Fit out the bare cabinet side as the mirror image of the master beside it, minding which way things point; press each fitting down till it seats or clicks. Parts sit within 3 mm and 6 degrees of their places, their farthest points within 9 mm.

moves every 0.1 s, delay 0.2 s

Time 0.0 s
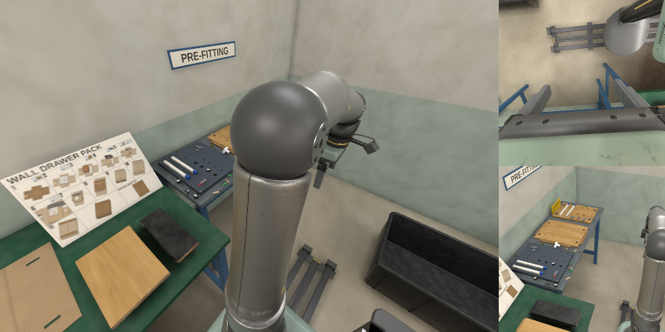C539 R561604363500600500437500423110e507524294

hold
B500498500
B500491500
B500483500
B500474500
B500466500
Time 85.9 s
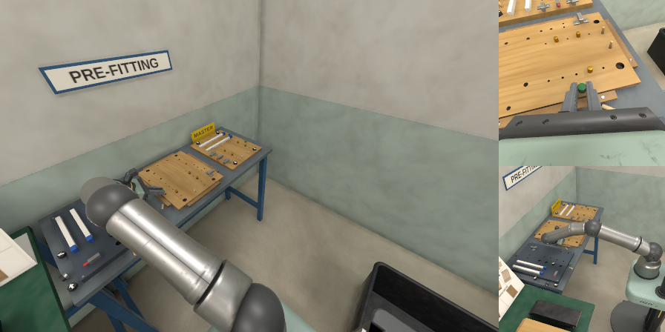C539 R400662403562558553565500424014e423586318

hold
hold
hold
R500502500499500501500
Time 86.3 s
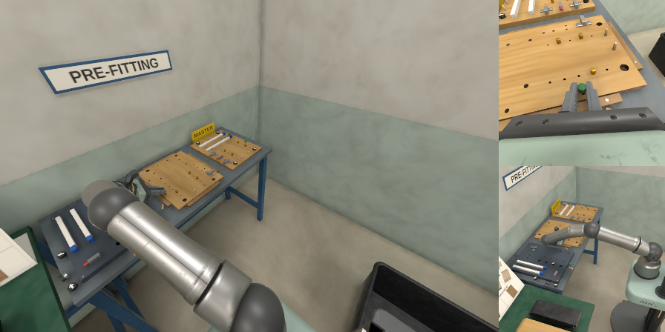C539 R400663404562557554566500425014e423587318

R500504500498500502500
R500505500498500502500
R500504500
R501504500
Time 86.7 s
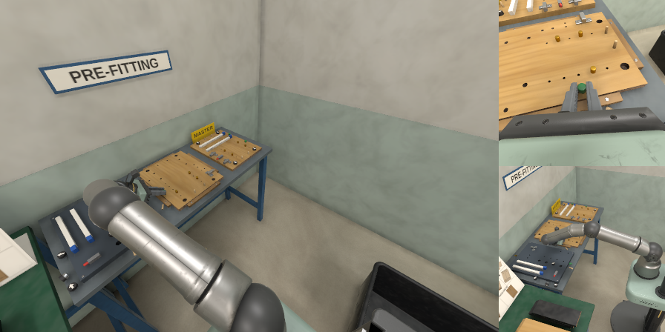C539 R400664404560560553566500425014e423587319

R501504499499500500500
hold
hold
hold
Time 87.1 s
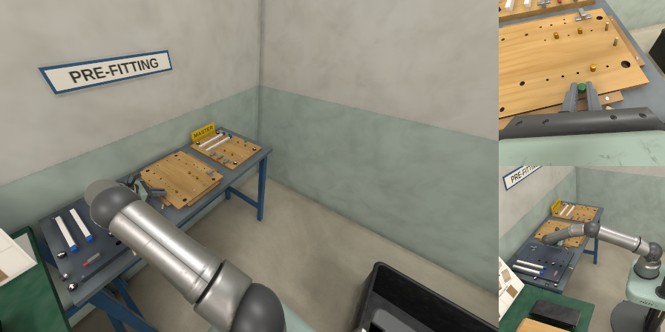C539 R400665404560560552566499425014e423587319

R500500500500501500500
R500500500501501500510
R499500500501500500508
hold
hold
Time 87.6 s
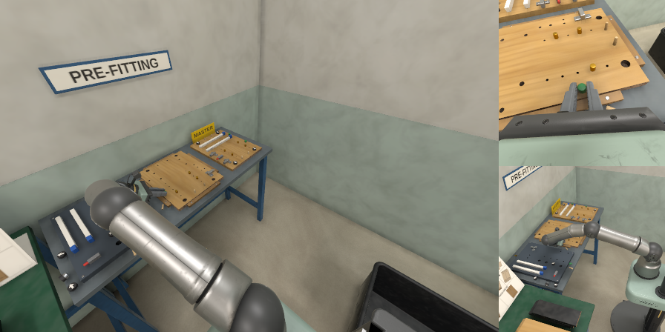C539 R400665404561560552565500424024e423587319

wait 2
R500496500
R501492500499500501478
R502491501494500506500
R504494503490500511500
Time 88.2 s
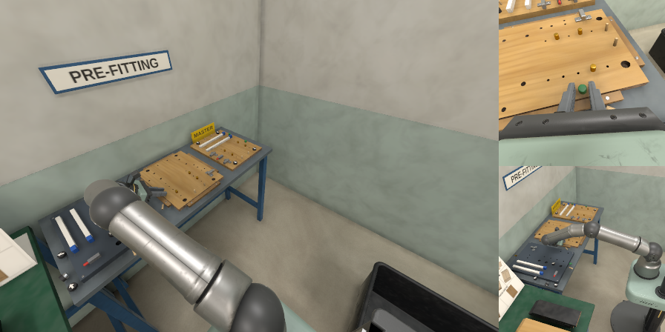C539 R400664404560560553566500425017e423587319

R503496504488500514500
R502500501488500514500
R502502502491500510500
R501503501496500505500
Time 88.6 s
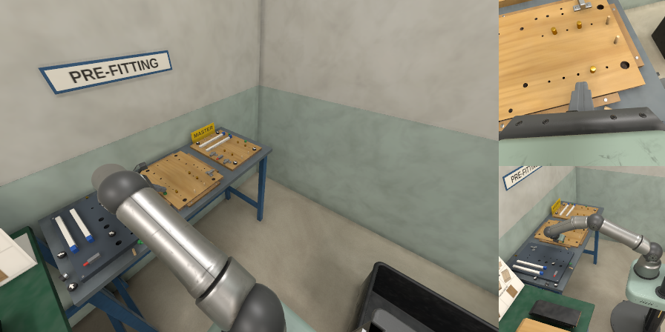C539 R401662405547578541566500425000e432576325

R499504500
R499504499499500500500
R500507499
R501510499499500500500
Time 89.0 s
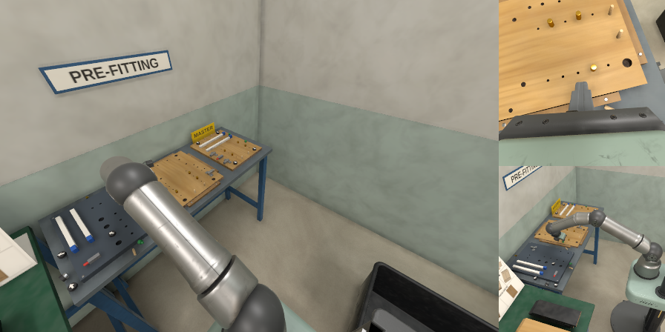C539 R401663405543582538566500425000e434575326

R501513499498500500500
R502516499
R502517499
hold
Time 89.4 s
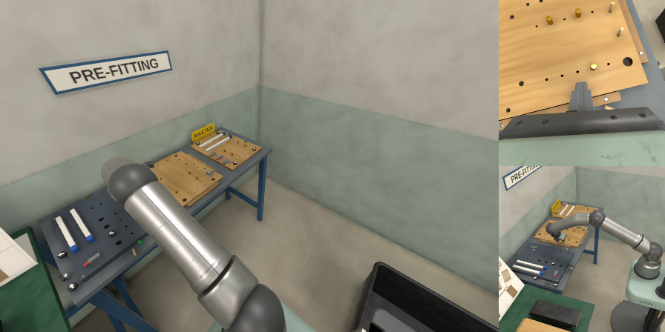C539 R401664405543582537566500425000e433576327

hold
R502509499
R501501498
R500495496497500501500
R495490492496500502500
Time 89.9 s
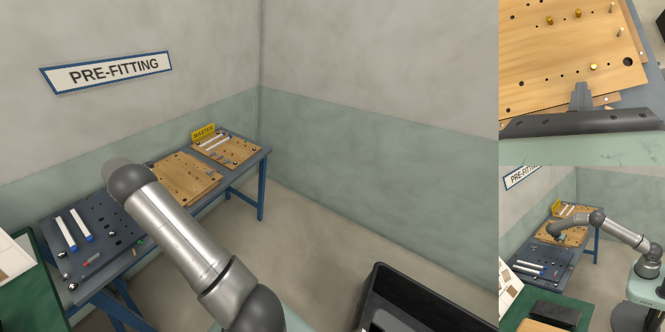C539 R401664405543582537566499425000e434575327

R482485480493499506500
R469485464489498510531
R462487454486497512500
R458491450484497514500
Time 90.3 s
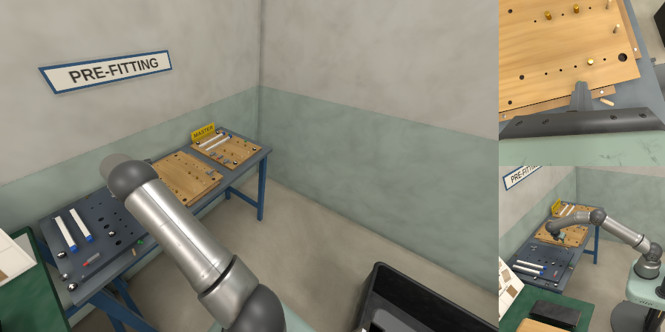C539 R396659398537588530567497426000e436570325

R457494449484497515500
R457495448485496515500
R456497448485496516500e501494496
R457498448484496516500
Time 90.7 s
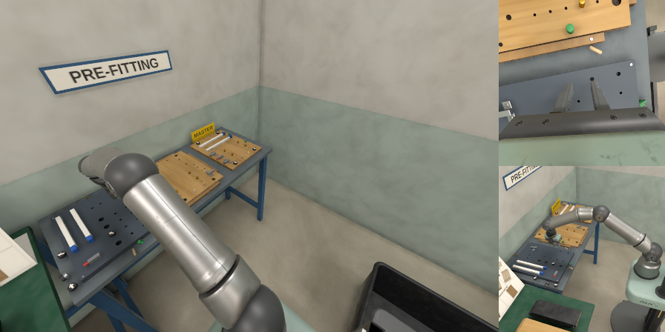C539 R380656379519597513571495429031e438566324

R457501449485496516500
R460503453486497515500
R469505464489498511500
R480507477493499507500
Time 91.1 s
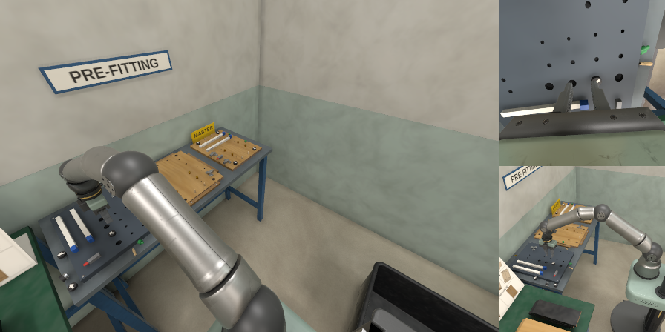C539 R358655354493599489576498435031e439565323

R490506488497499504500
R497505496
R499503500499500501500
R500502500
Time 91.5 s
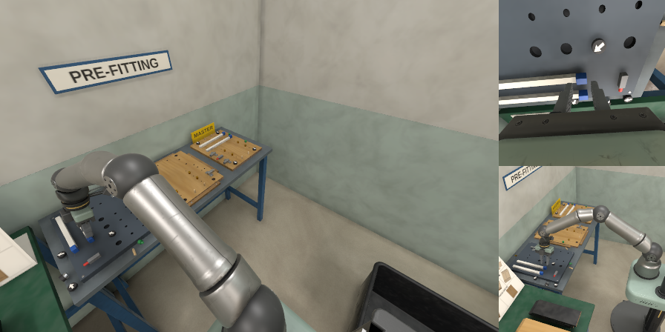C539 R351657345484597480578500437031e438567324

hold
hold
R500504500
R499508499
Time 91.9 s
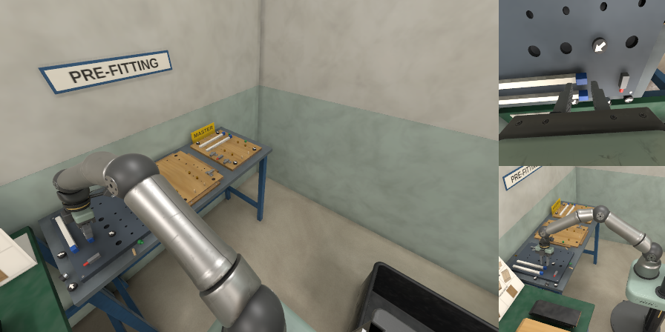C539 R351658345484597479578500437031e438567325

R499510499
R499509499
R499507499
R499506499
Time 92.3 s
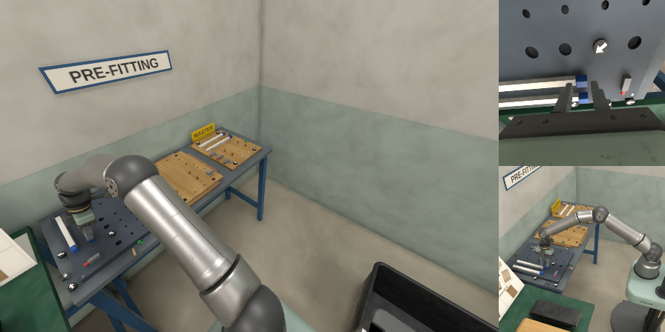C539 R351661345484597479578499437031e437569325

R500504500
R500502500
R500501500
R500501500500500500469
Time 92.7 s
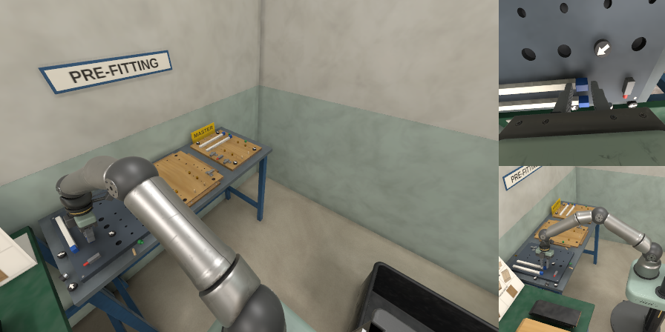C539 R350663344484597479578500437031e436570325

hold
hold
hold
hold
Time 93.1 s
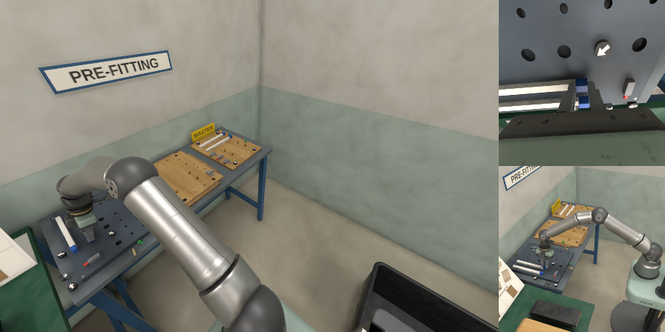C539 R350663344484597479578500437021e436570325

hold
R500492500
R501484501500501500500
R504480511501506499500
R508481522501512498500
R511486532501517498500
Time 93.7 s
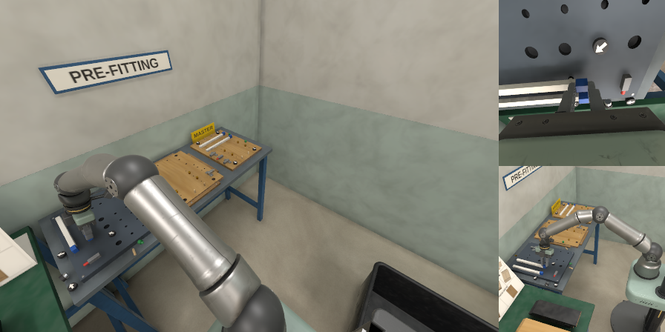C539 R351659345484597480577499436021e437569325

R514492539502520498500
R515496542502522498500
R515498541502523498500
R515499540501522498500
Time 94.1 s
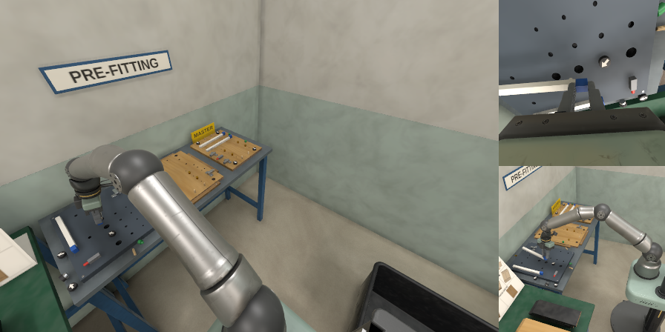C539 R356654360483598486556499417021e440566326

R515500541501522499500
R515501542502522499500
R515501541502522500500
R515502540501523500500
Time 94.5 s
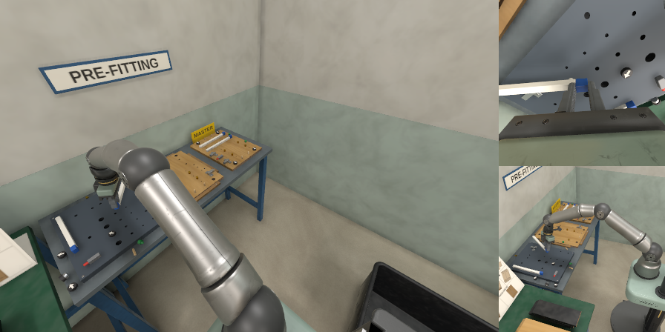C539 R364654380482598495521499402021e442568330

R515502541501523501500
R515503541502522501500
R515503541502522501500
R515503541501522502500
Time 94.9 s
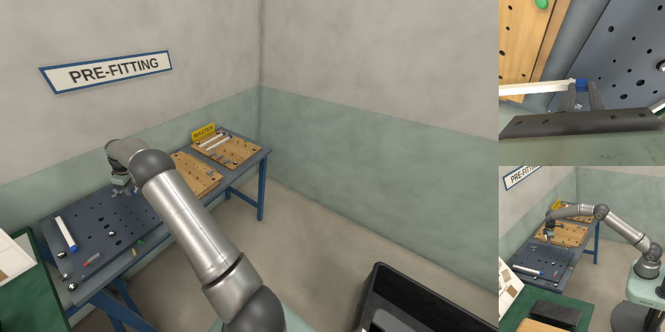C539 R370655398481598504486501401021e444572335

R515504541501522502500
R515505541501522503500
R514507539501521503500
R512508532501517503500
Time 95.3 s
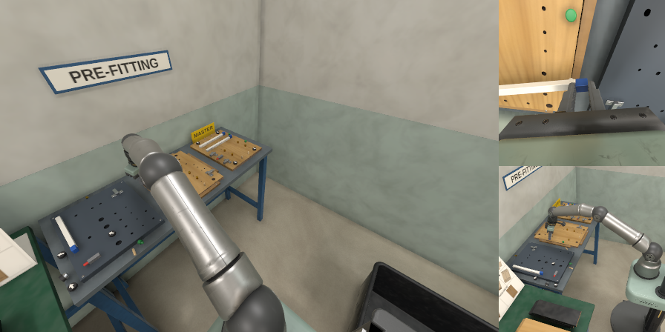C539 R376656414480598510458501409021e444578339

R508508522501512502500
R504506511501507501500
R501504504
hold
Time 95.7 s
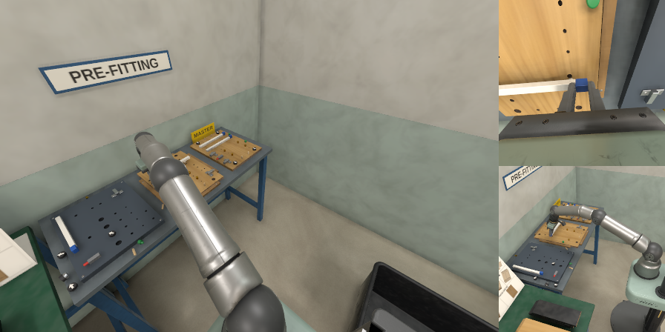C539 R381659426480597516438500422021e446586345

R500501500
hold
hold
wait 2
R502499499501500502500
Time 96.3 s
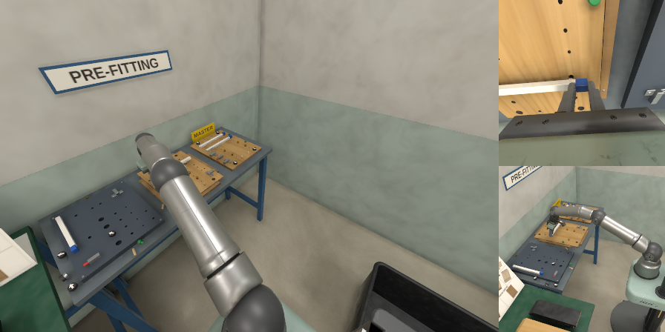C539 R381660427480597516437500422021e445587345

R503499498503500503500
R503500498502500502500
hold
R500502500
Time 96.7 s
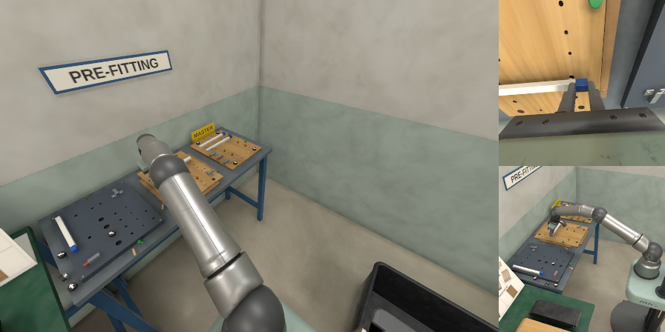C539 R382660426477596519437500422021e447582344

R500502500
R500503500
R500503500
R500504500
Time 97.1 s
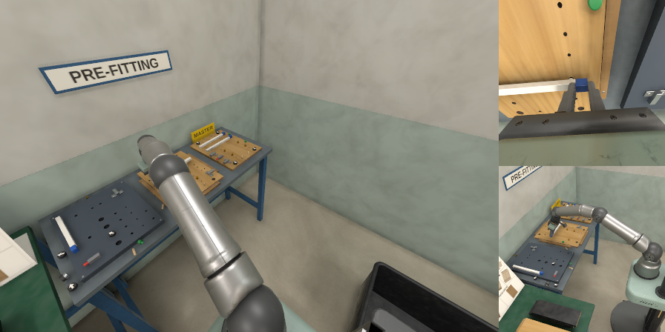C539 R382661426477596518437500422021e447582344

R500505500
hold
hold
hold
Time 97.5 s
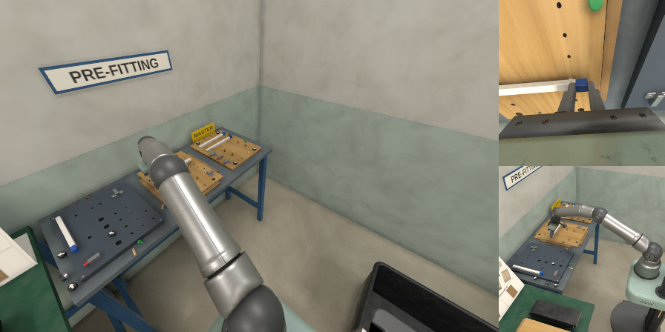C539 R382662426477595519437500422021e447583344

R500504501500500500510
R500504501500500500507
hold
hold
hold
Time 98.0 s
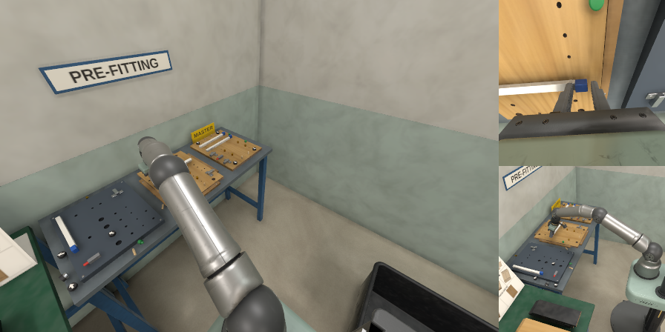C539 R382663426477596519437500422028e447583344

hold
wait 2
R500495500
R501490502500500500472
R508488512501500502500
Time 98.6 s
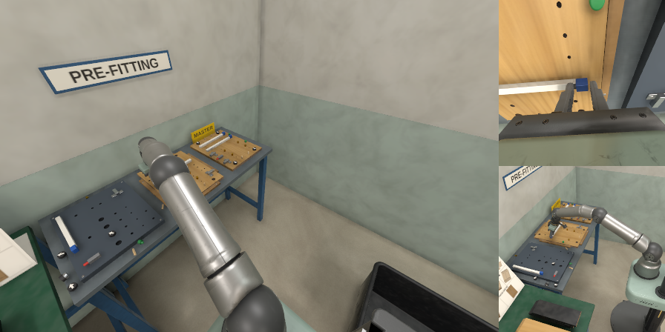C539 R382663426477596519437500422028e447583344

R515491525503500504500
R523497538504500505500
R526505543505500506500
R522509536504500505500
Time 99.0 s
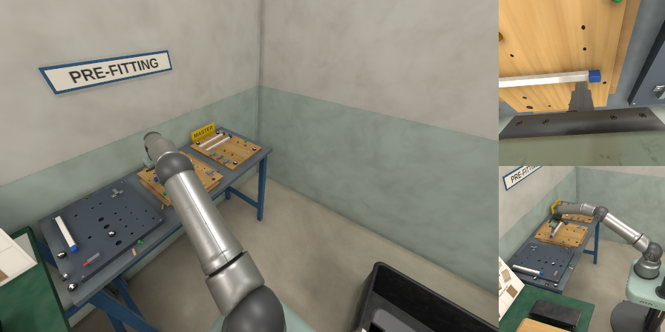C539 R388659436472594522437500422000e452584349

R515508524503500503500
R506507512502500502500
R502505505
R500503501
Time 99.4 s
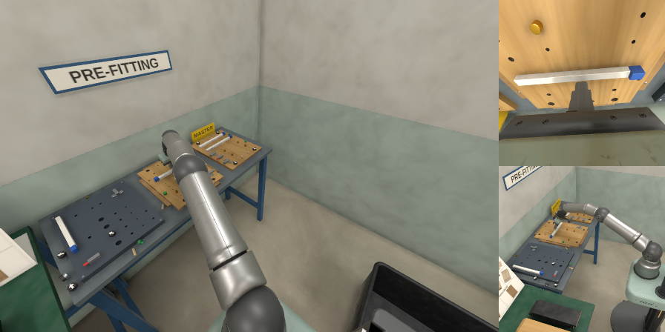C539 R395662447468591526437500422000e457590354

R500504500
R501506499
R501508499499500499500
R501512499
